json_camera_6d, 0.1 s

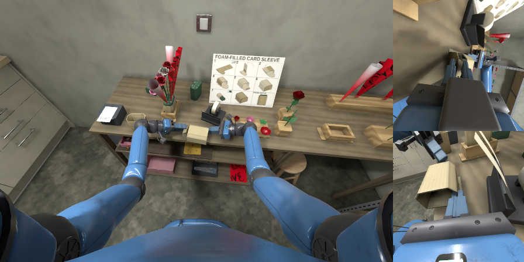R 72 -4 900, -91 2 41, 23 -79 56, 2. L -75 -19 876, 87 2 50, 46 -43 -78, 18. Base. Head 0 54. Camera 754, 0 -58 -81
{"right": {"position": [0.072, -0.004, 0.900], "rotation": [-0.339, -0.608, -0.717, 0.232, -0.793, 0.563], "gripper": 0.002}, "left": {"position": [-0.075, -0.019, 0.876], "rotation": [-0.197, -0.905, 0.378, 0.457, -0.426, -0.781], "gripper": 0.018}, "base": [0.000, 0.000, 0.000], "head": [0.000, 0.949]}

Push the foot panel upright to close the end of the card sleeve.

{"right": {"position": [0.070, -0.005, 0.900], "rotation": [-0.335, -0.611, -0.717, 0.234, -0.791, 0.565], "gripper": 0.000}, "left": {"position": [-0.067, -0.018, 0.876], "rotation": [-0.198, -0.905, 0.378, 0.452, -0.426, -0.784], "gripper": 0.017}, "base": [0.000, 0.000, 0.000], "head": [-0.002, 0.948]}
